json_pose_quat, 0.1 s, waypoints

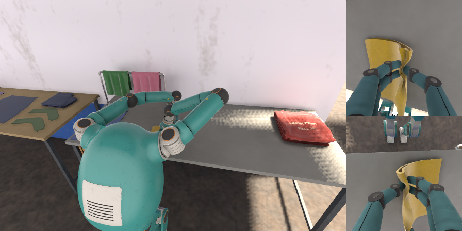R 331 -101 894, 1 22 -98, -1 98 22, 0, tips 0 -5 145, 12 13 147, -12 12 147. L 512 -98 893, 0 21 -98, 1 -98 -21, 2, tips 0 5 144, 12 -14 146, -12 -14 146. Base. Camera -527 -425 1683, 80 24 -55, 25 -97 -6
{"right": {"position": [0.331, -0.101, 0.894], "rotation": [0.006, -0.002, 0.994, 0.111], "gripper": 0.000, "thumb": [0.000, -0.005, 0.145], "index": [0.012, 0.013, 0.147], "middle": [-0.012, 0.012, 0.147]}, "left": {"position": [0.512, -0.098, 0.893], "rotation": [0.107, -0.994, -0.006, 0.001], "gripper": 0.002, "thumb": [0.000, 0.005, 0.144], "index": [0.012, -0.014, 0.146], "middle": [-0.012, -0.014, 0.146]}, "base": [0.000, 0.000, 0.000]}

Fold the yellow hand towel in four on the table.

{"right": {"position": [0.331, -0.100, 0.943], "rotation": [0.003, -0.001, 0.997, 0.079], "thumb": [0.000, 0.008, 0.139], "index": [0.012, 0.002, 0.142], "middle": [-0.012, 0.001, 0.142]}, "left": {"position": [0.512, -0.097, 0.942], "rotation": [0.078, -0.997, -0.006, 0.002], "gripper": 0.000, "thumb": [0.000, -0.005, 0.139], "index": [0.012, -0.004, 0.142], "middle": [-0.012, -0.005, 0.143]}}
